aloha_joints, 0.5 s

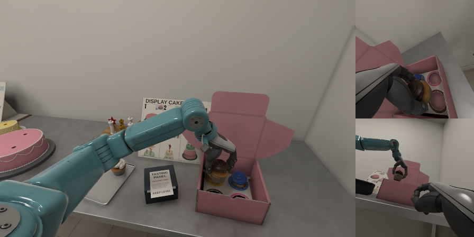R joints -3 27 -41 109 36 8 7, 384 -10 867, 42 75 -51, 69 10 71, 0, tips 33 78 95, 29 110 121, 5 40 64. L joints 64 46 -46 107 64 -82 17, 522 203 1019, -6 2 -100, -85 52 7, 56, tips 15 -11 125, 21 -82 125, 4 -82 125. Torso joints 322. Base. Head 39 28. Camera 134 58 1407, 69 56 -46, 63 -77 0
[1.118, 0.795, -0.808, 1.861, 1.109, -1.424, 0.291, 0.58, 0.015, -0.011, 0.125, 0.021, -0.082, 0.125, 0.004, -0.082, 0.125, -0.044, 0.479, -0.710, 1.895, 0.630, 0.146, 0.116, 0.00, 0.033, 0.078, 0.095, 0.029, 0.110, 0.121, 0.005, 0.040, 0.064, 0.322, 0.000, 0.000, 0.000, 0.685, 0.483]

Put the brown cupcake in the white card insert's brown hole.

[1.054, 0.800, -0.823, 1.858, 1.067, -1.359, 0.279, 0.42, 0.016, -0.015, 0.125, 0.020, -0.078, 0.125, 0.004, -0.082, 0.125, -0.043, 0.480, -0.711, 1.894, 0.630, 0.147, 0.116, 0.00, 0.033, 0.078, 0.095, 0.029, 0.110, 0.121, 0.005, 0.040, 0.064, 0.322, 0.000, 0.000, 0.000, 0.685, 0.483]
